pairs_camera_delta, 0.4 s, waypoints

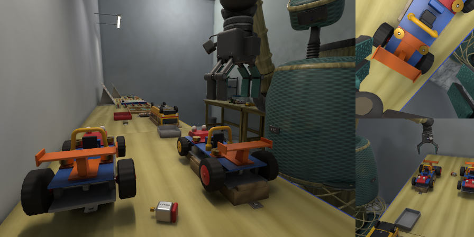R 135 -47 455, 1 98 18, 81 -11 58, 112. Camera 246, 0 -98 -18

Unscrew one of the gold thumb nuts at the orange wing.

position x=+9 y=+16 z=+6 rotation rx=-0.3 ry=+0.1 rz=+0.4 grip=-43
